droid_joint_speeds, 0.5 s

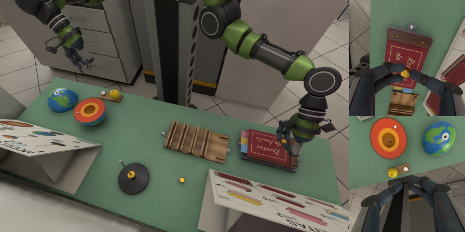R joints -2 -15 124 41 -103 103, 354 -141 193, 0 0 -100, 0 -100 0, 17, tips 0 -18 145, 12 16 146, -12 16 146. L joints 70 5 86 34 -68 122, 293 628 91, 1 -1 -100, 95 31 1, 8, tips 0 13 129, 12 -12 130, -12 -13 130. Torso joints 835. Base. Camera 684 419 653, -49 -26 -83, -45 89 -1

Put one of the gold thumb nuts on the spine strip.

[0.00, 0.00, 0.00, 0.00, 0.00, 0.00, 0.86, 0.000, 0.000, 0.000, 0.000, 0.000, 0.000, 0.000, 0.000, 0.000, 0.02, 0.00, -0.07, -0.35, 0.38, 0.68, 1.00, 0.000, 0.000, 0.000, 0.000, 0.000, 0.000, 0.000, 0.000, 0.000, 0.000, 0.000, 0.000, 0.000]
